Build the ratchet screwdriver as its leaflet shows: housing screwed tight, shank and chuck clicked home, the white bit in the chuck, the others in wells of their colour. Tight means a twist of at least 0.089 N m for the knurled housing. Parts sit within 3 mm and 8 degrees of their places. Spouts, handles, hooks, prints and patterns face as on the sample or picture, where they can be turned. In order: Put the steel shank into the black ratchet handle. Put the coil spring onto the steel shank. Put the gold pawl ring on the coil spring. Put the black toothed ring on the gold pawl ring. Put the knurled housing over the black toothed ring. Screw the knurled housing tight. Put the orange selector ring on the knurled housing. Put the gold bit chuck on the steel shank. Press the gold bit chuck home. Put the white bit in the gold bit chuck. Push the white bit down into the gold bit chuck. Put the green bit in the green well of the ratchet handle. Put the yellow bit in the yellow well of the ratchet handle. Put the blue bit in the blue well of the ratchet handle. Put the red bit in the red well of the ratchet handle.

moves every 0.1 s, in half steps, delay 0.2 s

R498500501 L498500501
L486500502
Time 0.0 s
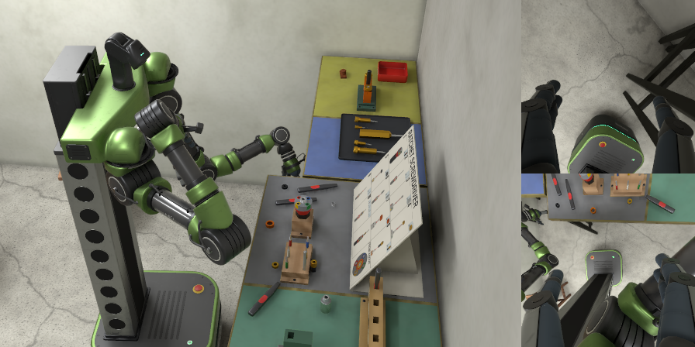C538 R445751589525596512500513401126t500425646i512574647m488574647e471763525 L528899738514599503546497411126t500575645i512426647m488426647e435856714

L466498505
L448498508
R496498501 L440498511
L451500509
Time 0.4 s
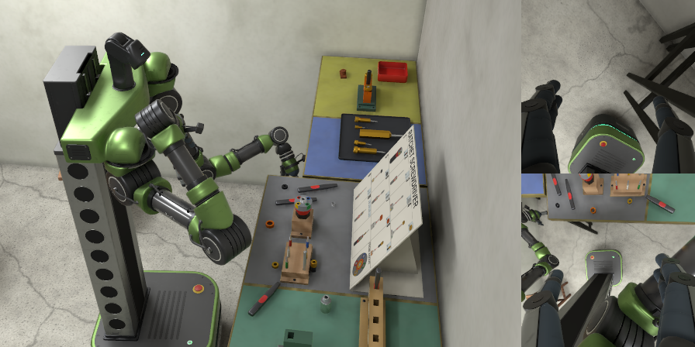C538 R445751589525596512500513401126t500425646i512574647m488574647e472763525 L525899739514599503546497411126t500575645i512426647m488426647e434856714

L468500506
hold
hold
hold
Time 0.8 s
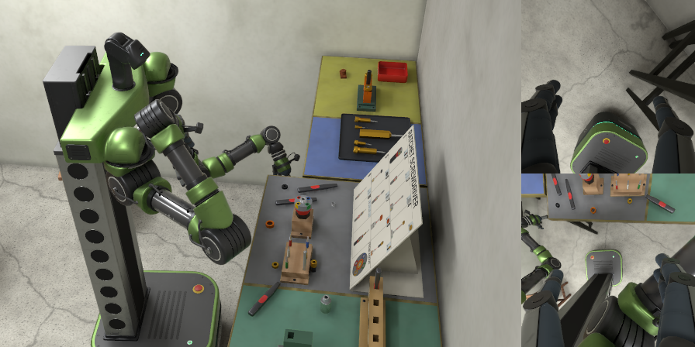C538 R445751589525596512500513401126t500425646i512574647m488574647e472763525 L518899740514599503546496411126t500575645i512426647m488426647e428858712

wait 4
L498498501
hold
hold
hold
R498496501 L498496501
R498488501e503492501 L500488500e503490501
R498478501e503480501 L500476500e503478501
R496464501e501466502 L500462500e502462499
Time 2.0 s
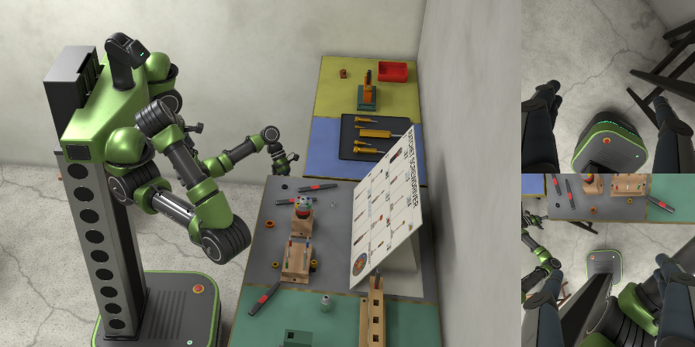C538 R445751589525596512500513401126t500425646i512574647m488574647e472763525 L518899740514599503546497411126t500575645i512426647m488426647e428858712

R496452499e503454501 L498450501e500450500
R496438499e503442501 L498438501e503444501
R498430501e503434503 L498430501e503442501
R498432501e503436503 L498432501e503442501
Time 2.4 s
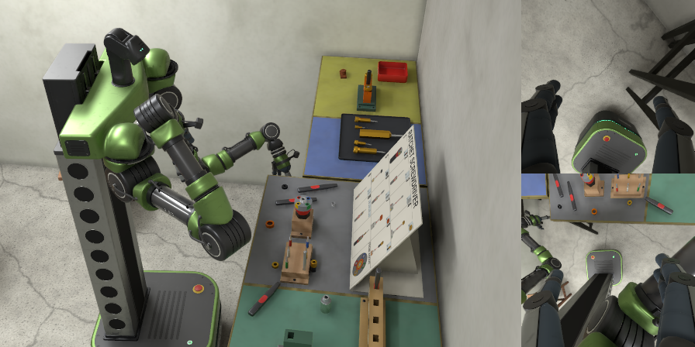C538 R445746589525596512500513401126t500425646i512574647m488574647e471758525 L518894740514599503546497411126t500575645i512426647m488426647e428854712

R498438501e503440503 L498438501e503442501
R498442501e503444503 L498442501e503442501
R498442501e503444503 L498442501e503442501
R496444501e503446503 L498442501e502442499
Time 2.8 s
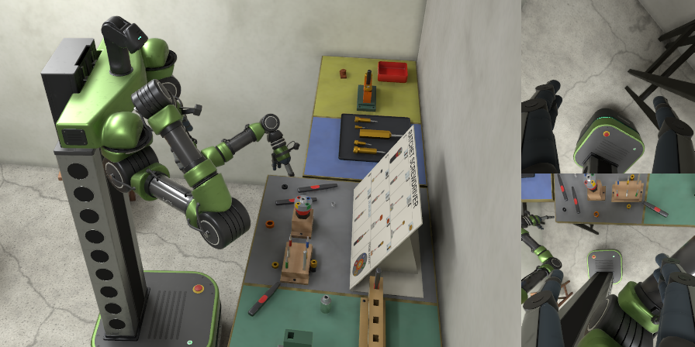C538 R445735589525596512500513401126t500425646i512574647m488574647e471748525 L518884740514599503546497411126t500575645i512426647m488426647e428845712

R496442501e503444503 L500442500e503442501
R496440501e503444503 L500440500e503442501
R498442501e503446503 L500442500e502442499
R498442501e503444503 L498442501e500442500
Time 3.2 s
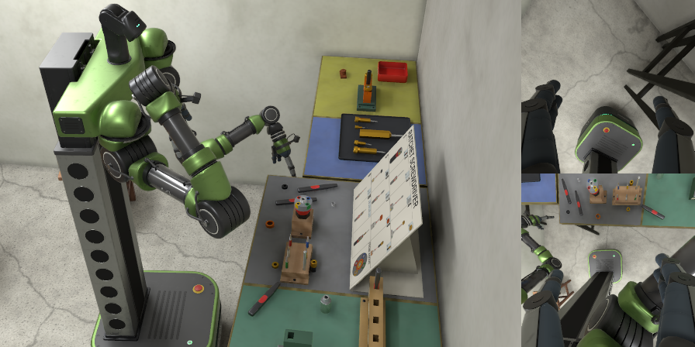C538 R445727589525596512500513401126t500425646i512574647m488574647e471739525 L518875740514599503546497411126t500575645i512426647m488426647e428836712

R498442501e503446503 L498442501e500442500
R496440501e503444503 L498442501e500442500
R496442501e503444503 L498442501e500442500
R496444501e503446503 L498442501e500442500
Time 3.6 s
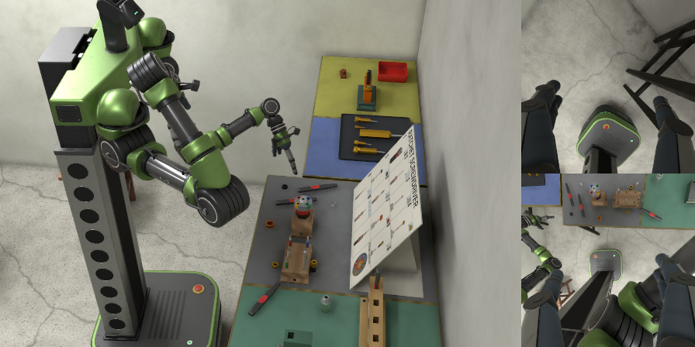C538 R445717589525596512500513401126t500425646i512574647m488574647e471730525 L518866740514599503546497411126t500575645i512426647m488426647e428827712

R498444501e503446503 L498442501e500442500
R498442501e503446503 L498442501e503442501
R498442501e503446503 L498442501e503442501
R496442501e503446503 L498442501e503442501
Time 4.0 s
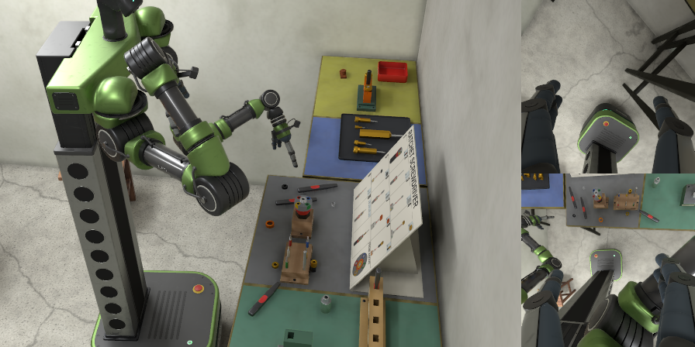C538 R445709589525596512500513401126t500425646i512574647m488574647e471721525 L518857740514599503546497411126t500575645i512426647m488426647e428818712

R496446501e503450503 L498448501e500442500
R496456501e503458503 L498456501e500444500
R498468501 L498470501e500458500
L498482501
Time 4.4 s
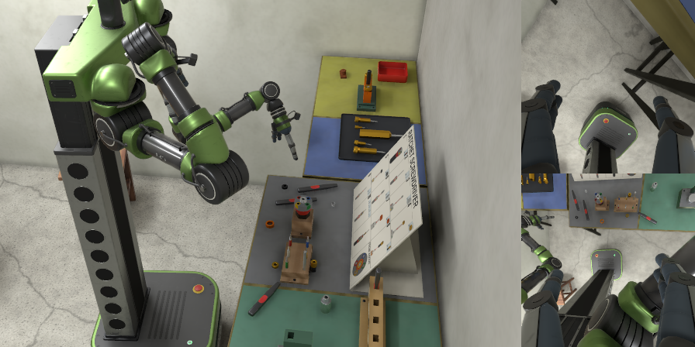C538 R445700589525596512500513401126t500425646i512574647m488574647e471712525 L518848740514599503546497411126t500575645i512426647m488426647e428809712

hold
hold
hold
hold
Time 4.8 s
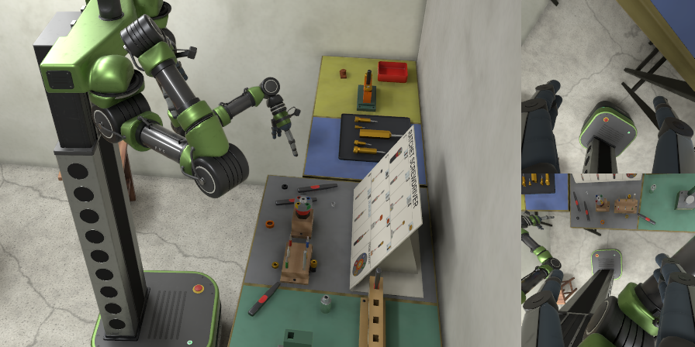C538 R445696589525596512500513401126t500425646i512574647m488574647e472708525 L518845740514599503546497411126t500575645i512426647m488426647e428804712

L498496501
R496492499e501496502 L498492501e503492501
R496482499e501486502 L500482500e503482501
R496470501e503472501 L500468500e503468501
R496456501e503460503 L498456501e503456501
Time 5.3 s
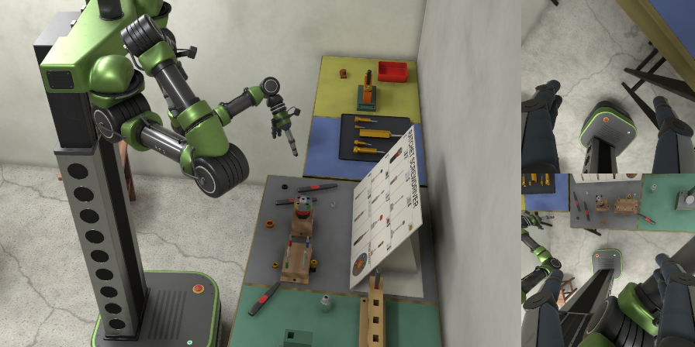C538 R445696589525596512500513401126t500425646i512574647m488574647e472708525 L518844740514599503546497411126t500575645i512426647m488426647e428804712

R496444501e503448503 L498444501e503448501
R496432501e503436503 L498432501e503444501
R496430501e503434503 L498430501e503442501
R496434501e504438505 L498432501e503442501
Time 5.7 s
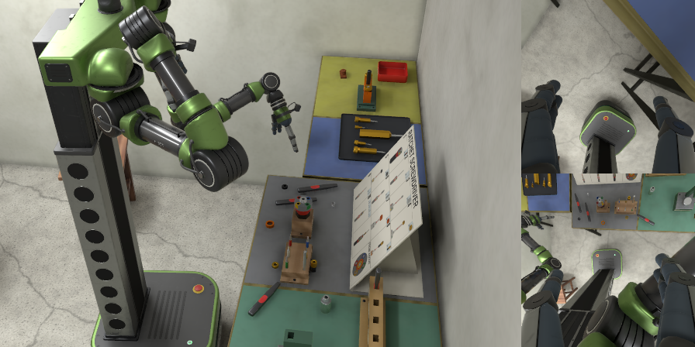C538 R445690589525596512500513401126t500425646i512574647m488574647e471702525 L518839740514599503546497411126t500575645i512426647m488426647e428798712

R498438501e504442505 L498438501e503442501
R498444501e503448503 L498444501e503442501
R498442501e503446503 L498444501e503442501
R496442501e503446503 L498442501e503442501
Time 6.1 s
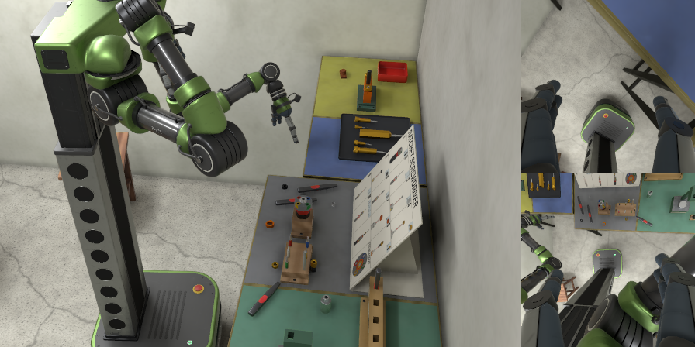C538 R445680589525596512500513401126t500425646i512574647m488574647e471692525 L518828740514599503546497411126t500575645i512426647m488426647e428789712

R496442501e503446503 L498442501e502442499
R496442501e503444503 L498440501e503442501
R496444501e503446503 L498442501e502442499
R496442501e503446503 L498442501e502442499
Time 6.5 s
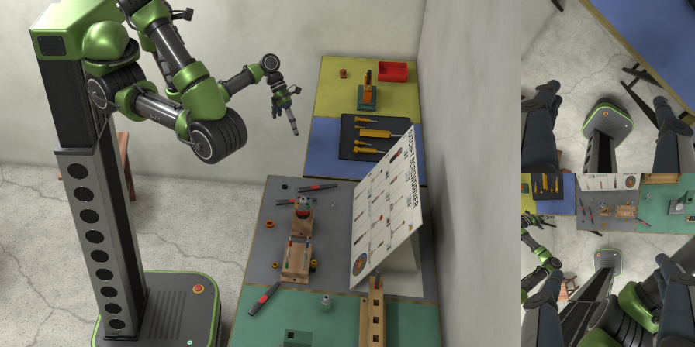C538 R445671589525596512500513401126t500425646i512574647m488574647e471683525 L518819740514599503546497411126t500575645i512426647m488426647e428780712

R496442501e503446503 L498442501e503442501
R498440501e503444503 L498442501e503442501
R498442501e503446503 L498442501e502442499
R498442501e503446503 L498440501e503442501
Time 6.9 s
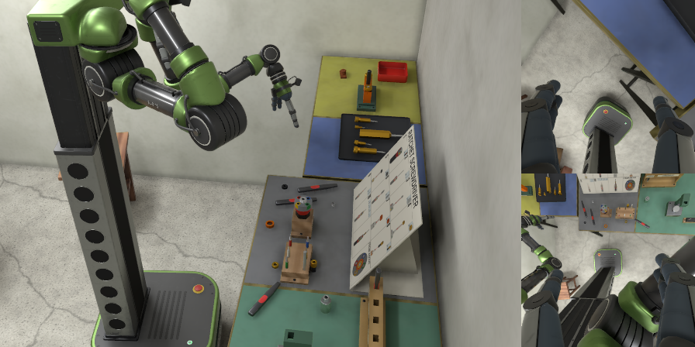C538 R445662589525596512500513401126t500425646i512574647m488574647e471674525 L518810740514599503546497411126t500575645i512426647m488426647e428771712

R496442501e503446503 L498442501e503442501
R496444501e503446503 L498444501e500442500
R496442501e503444503 L498442501e502442499
R496444501e503448503 L498444501e500442500
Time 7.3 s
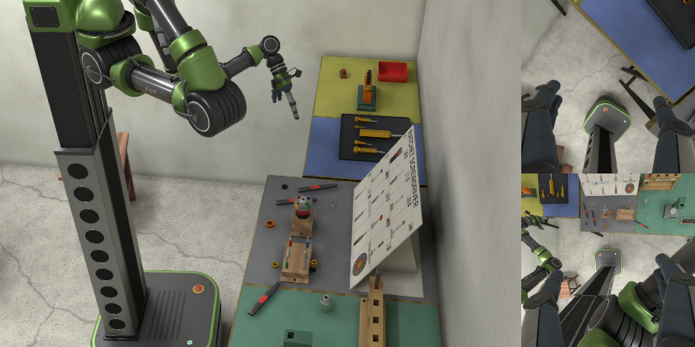C538 R445653589525596512500513401126t500425646i512574647m488574647e471665525 L518801740514599503546497411126t500575645i512426647m488426647e428762712

R496450501e503454503 L498450501e500442500
R496460501e503464503 L498460501e500450500
Le500466500
L498486501
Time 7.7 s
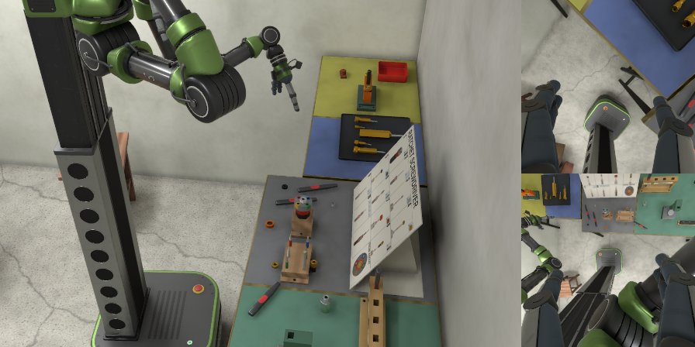C538 R445644589525596512500513401126t500425646i512574647m488574647e471656525 L518793740514599503546497411126t500575645i512426647m488426647e428753712

hold
R498496501
hold
hold
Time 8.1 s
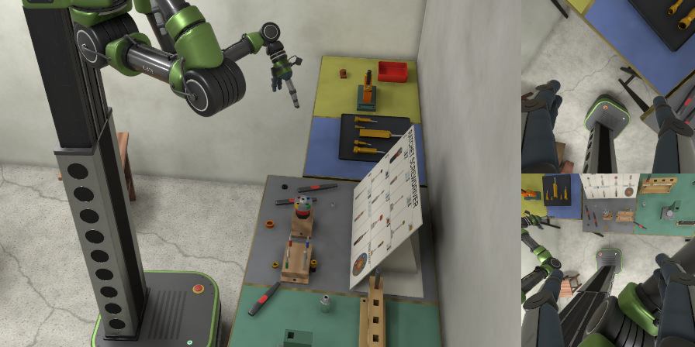C538 R445641589525596512500513401126t500425646i512574647m488574647e472654525 L518790740514599503546497411126t500575645i512426647m488426647e428749712

hold
B501499500
B504493500
B509481500
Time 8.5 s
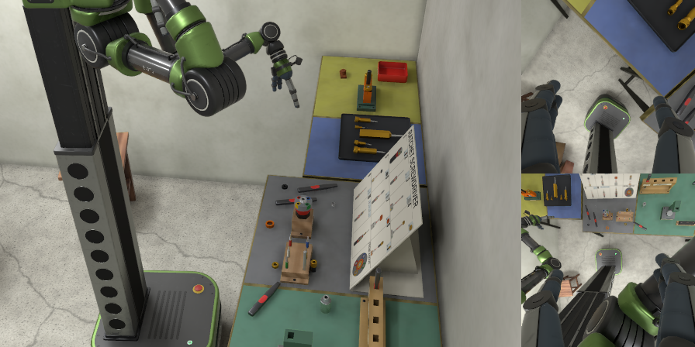C538 R445641589525596512500513401126t500425646i512574647m488574647e472654525 L518790740514599503546497411126t500575645i512426647m488426647e428749712

B516468500
B521457500
B526449500
B528444500
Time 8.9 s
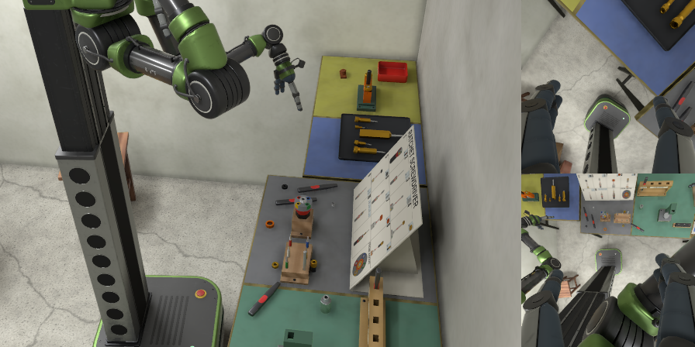C538 R448641583525596511500512401126t500425646i512574647m488574647e475654518 L522790732514599503546496411126t500575645i512426647m488426647e431749705

B529442500
B527445499
B524451500
B520460500
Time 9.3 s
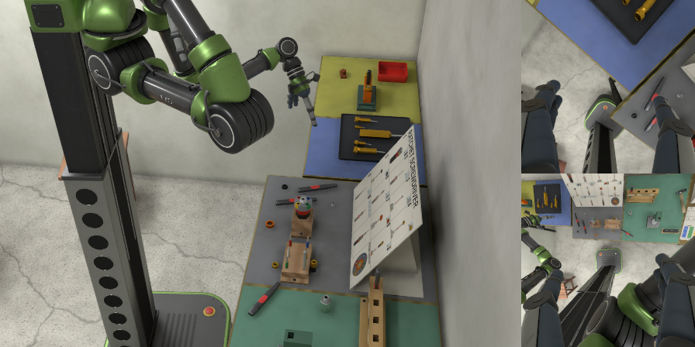C538 R460641555525596513500513401126t500425646i512574647m488574647e485654495 L533790706514599504546497411126t500575645i512426647m488426647e441749682

B515471500
B508484500
hold
hold
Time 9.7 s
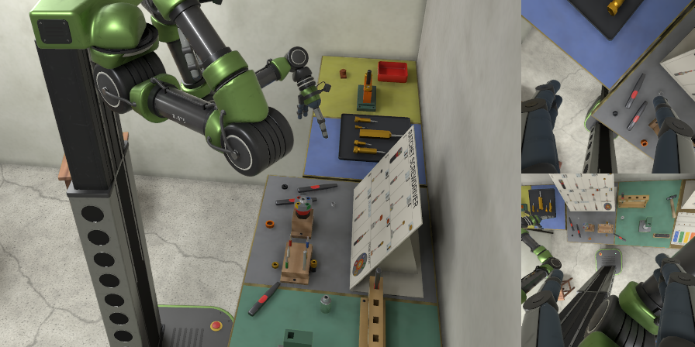C538 R467641539525596513500513401126t500425646i512574647m488574647e493653477 L540789690514599504546497411126t500575645i512426647m488426647e449749664

hold
hold
hold
hold
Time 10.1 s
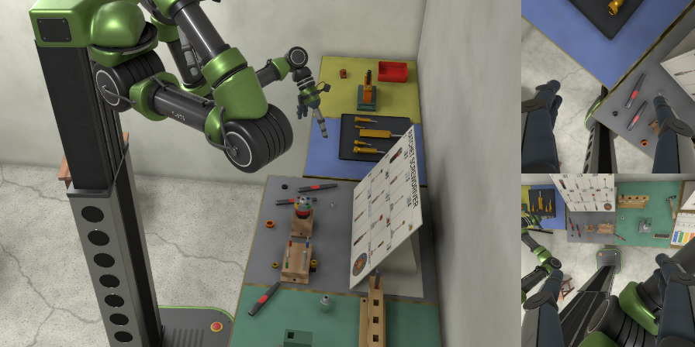C538 R466641542525596512500512401126t500425646i512574647m488574647e494653476 L539790692514599503546496411126t500575645i512426647m488426647e450749663

hold
hold
R493498504
hold
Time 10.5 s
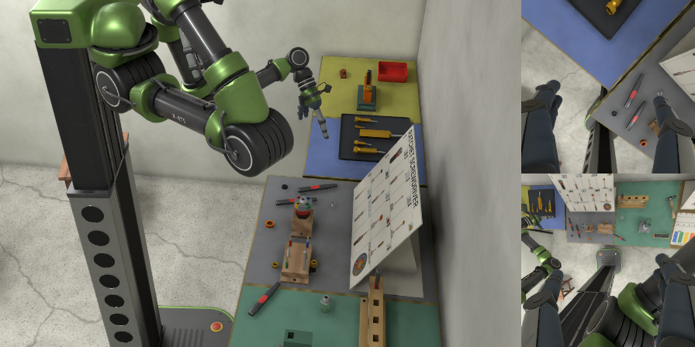C538 R467641539525596513500513401126t500425646i512574647m488574647e493654476 L540790690514599503546497411126t500575645i512426647m488426647e450749663

hold
hold
hold
hold
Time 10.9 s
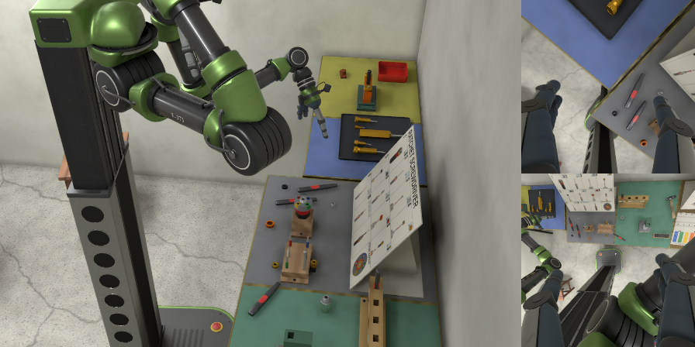C538 R466641540525596512500513401126t500425646i512574647m488574647e493653476 L540790691514599503546496411126t500575645i512426647m488426647e450749662

hold
R496500501502498499500
R495500506504496501500
R496500508507492502500
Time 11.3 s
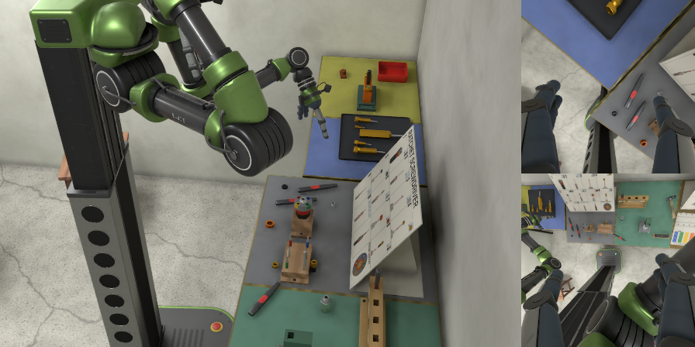C538 R467641540525596512500513401126t500425646i512574647m488574647e493654476 L540790691514599503546497411126t500575645i512426647m488426647e450749663

R497500509510490505500
R499500511513486507500
R500500513515484508500
R500500515519482508500
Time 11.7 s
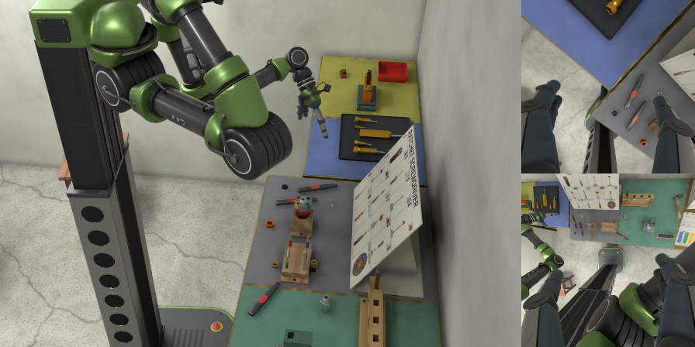C538 R467641541523596517504517401126t500425646i512574647m488574647e493656476 L540790691514599503546497411126t500575645i512426647m488426647e450749663

R501500516522478510500
R499500517526476510500
R500498519530474509500
R502496520535474510500
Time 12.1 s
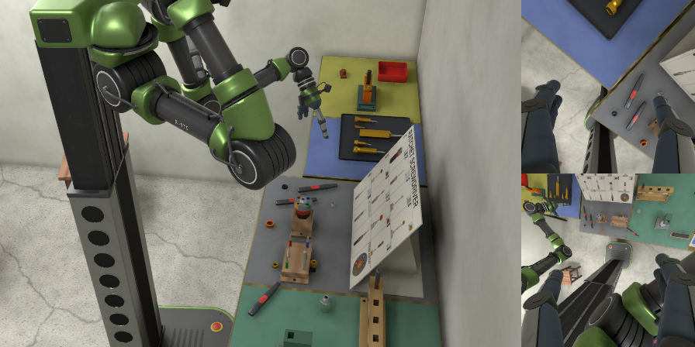C538 R467641544516594529513527405126t500425646i512574647m488574647e495663478 L540790691514599503546497411126t500575645i512426647m488426647e450749663

R502492520538472513500
R504490520542472514500
R507488521547472515500
R510486520551472515500
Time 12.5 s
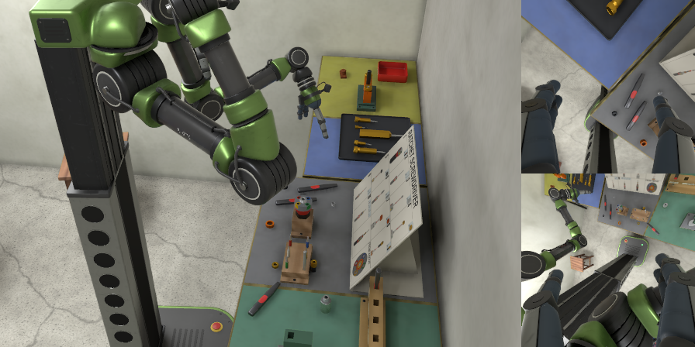C538 R467641547505588547524545414126t500425646i512574647m488574647e496675481 L540790691514599503546497411126t500575645i512426647m488426647e450749663

R514484517554472517500
R517480514558474517500
R522478510562478518500
R527478506565480521500
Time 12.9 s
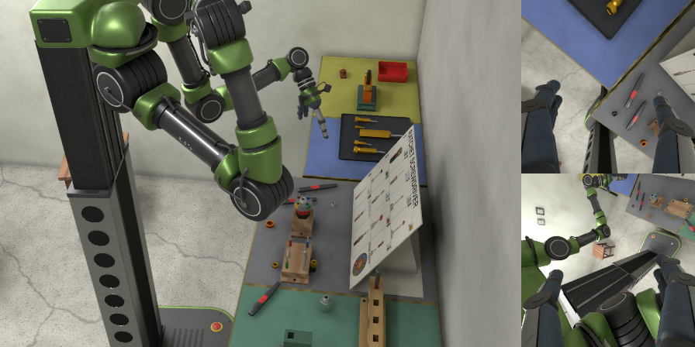C538 R469638550489572569531568434126t500425646i512574647m488574647e495692488 L540790691514599503546497411126t500575645i512426647m488426647e450749663

R536478501568484522500
R545480496569488526500
R554484491572492528500
R563490486573496531500
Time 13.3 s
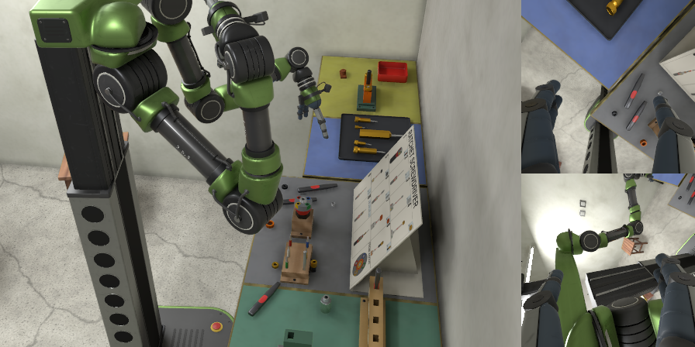C538 R474634552474542587527590465126t500425646i512574647m488574647e490710497 L540790691514599503546497411126t500575645i512426647m488426647e450749663

R574500483574502535500
R583510478572506540500
R593524475571510545500
R600540472568514550500
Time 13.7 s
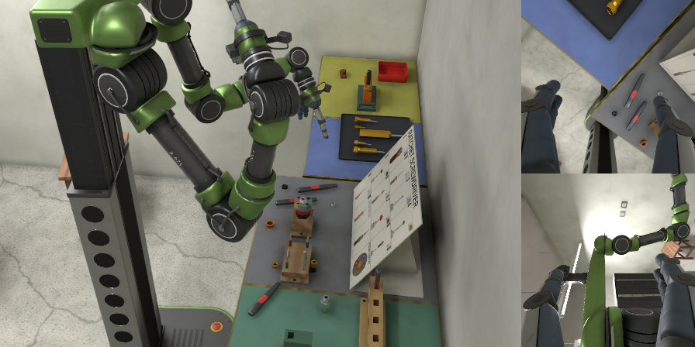C538 R484632550468500595511599504126t500425646i512574647m488574647e480728510 L540790691514599503546497411126t500575645i512426647m488426647e450749663

R608560470564520555500
R612582471559524559500
R614606474554526565500
R613630479549528568500
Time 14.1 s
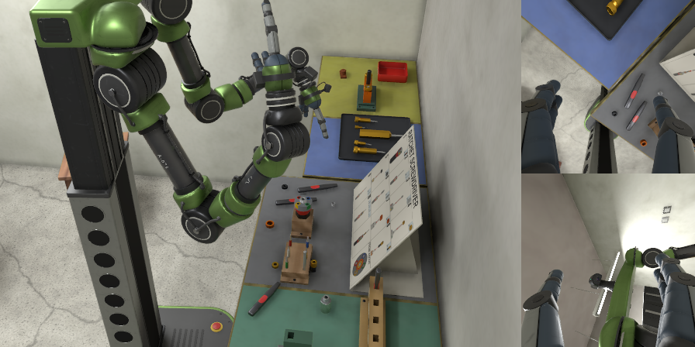C538 R500637545481458589487591540126t500425646i512574647m488574647e462742523 L540790691514599503546497411126t500575645i512426647m488426647e450749663

R608656484545528576500
R607688493546518586500
R613730512561488606500
R620764540584450620500
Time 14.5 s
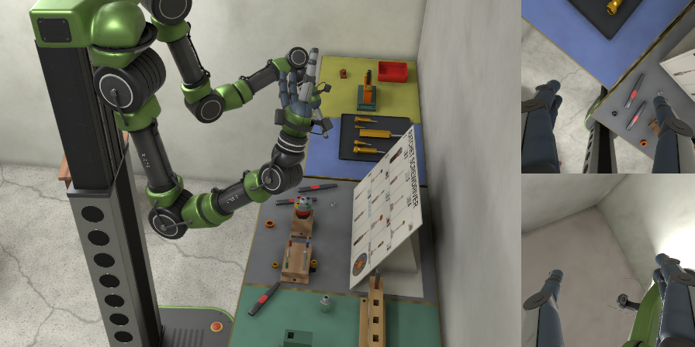C538 R519656541514435574465567565126t500425646i512574647m488574647e440750535 L540790691514599503546497411126t500575645i512426647m488426647e450749663

R619786569606424628500
R605802593623414629500
R582796592635420627500
R557760568638436618500
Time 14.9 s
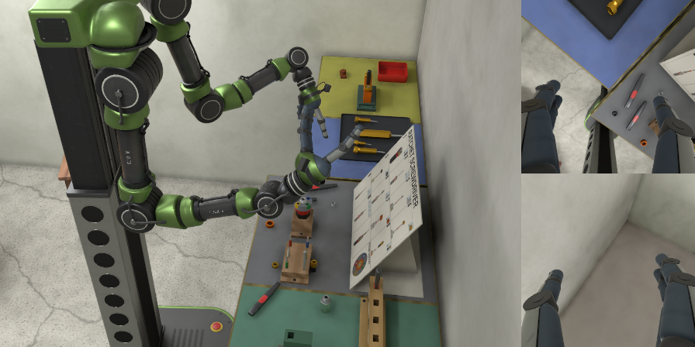C538 R539696547544425550425499566126t500425646i512574647m488574647e418751542 L540790691514599503546496411126t500575645i512426647m488426647e450749663

R537698530636458604500
R525640498628476587500
R517600476621492577500
R511580469614502569500
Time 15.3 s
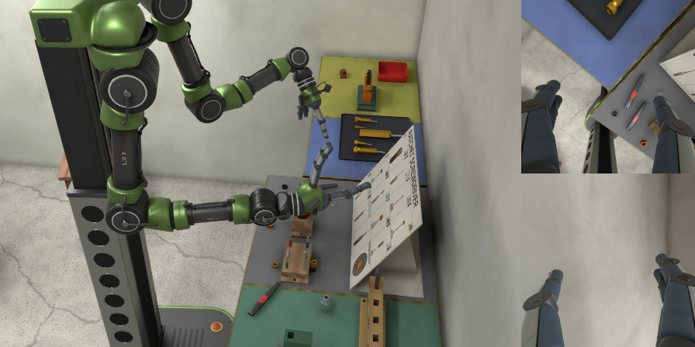C538 R549735555576438517436423507126t500425646i512574647m488574647e410750540 L540790691514599503546497411126t500575645i512426647m488426647e450749663

R502576474609506566500
R493576483604510563500
R482578495598512563500
R471576507590512564500
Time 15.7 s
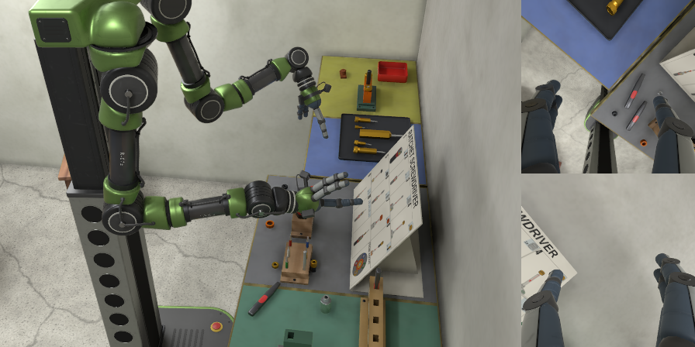C538 R552749551595470487468417455126t500425646i512574647m488574647e408750539 L540790691514599503546497411126t500575645i512426647m488426647e450749663

R461574517583512562500
R452572526576512562500
R445566532569512560500
R440558536562512558500
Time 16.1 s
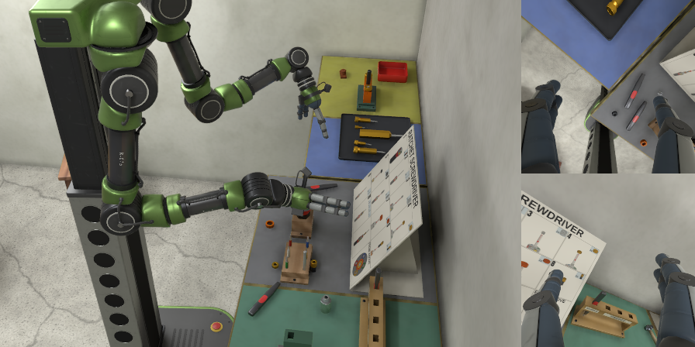C538 R548763551596513476488441420126t500425646i512574647m488574647e407750539 L540790691514599503546496411126t500575645i512426647m488426647e450749663

R436552537556512556500
R434544538549510554500
R432538538543510549500
R434530536538508547500
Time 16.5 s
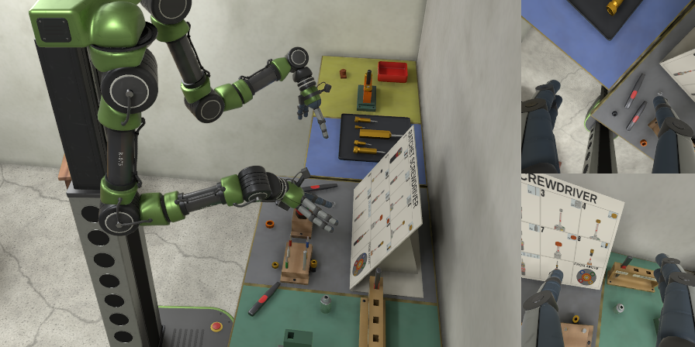C538 R539773557585549481496469405126t500425646i512574647m488574647e406750538 L540790691514599503546497411126t500575645i512426647m488426647e450749663

R437524533532508542500
R442518529527506538500
R447514525523506533500
R452510521518504530500
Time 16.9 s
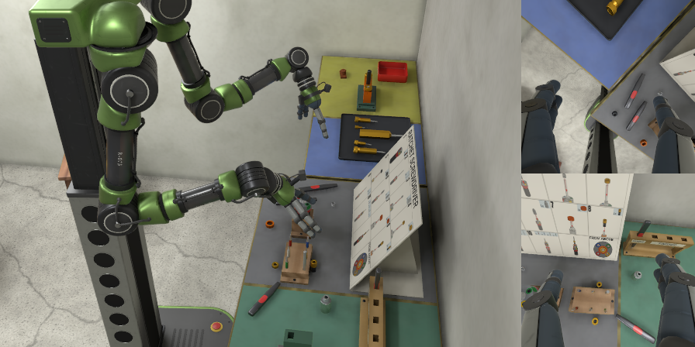C538 R528778563569571489497488401126t500425646i512574647m488574647e405749538 L540790691514599503546496411126t500575645i512426647m488426647e450749663

R460506519514504525500
R469504514510502520500
R478502509508502512500
R485502505
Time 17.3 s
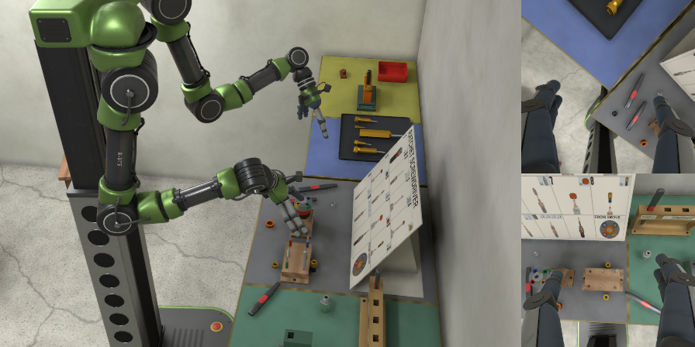C538 R521780567557582495496497400126t500425646i512574647m488574647e405749538 L540790691514599503546496411126t500575645i512426647m488426647e450749663

R492500502503500503500
hold
hold
hold
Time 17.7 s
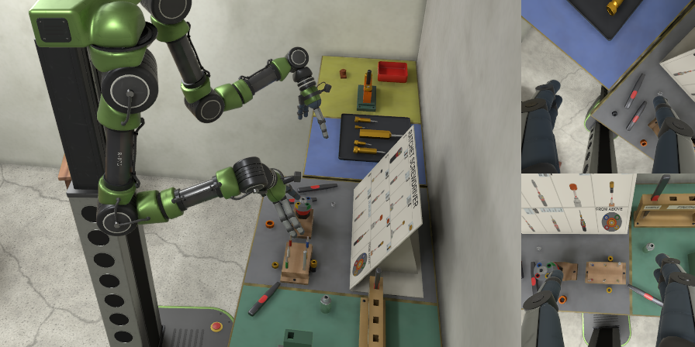C538 R519781568553585497495500400126t500425646i512574647m488574647e404749538 L540790691514599503546496411126t500575645i512426647m488426647e450749663

hold
hold
R495498497
hold
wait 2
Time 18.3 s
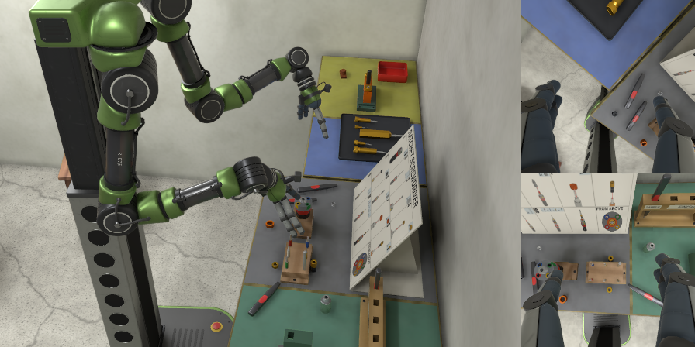C538 R519781568553585498496500400126t500425646i512574647m488574647e405749538 L540790691514599503546496411126t500575645i512426647m488426647e450749663

hold
R501508496502502508500t500507500i500494500m500494500
R504516492505506515500t500512500i500488500m500488500
R511530488506508525500t500511500i500489500m500489500
R514540485508510533500t500511499i500490499m500490499
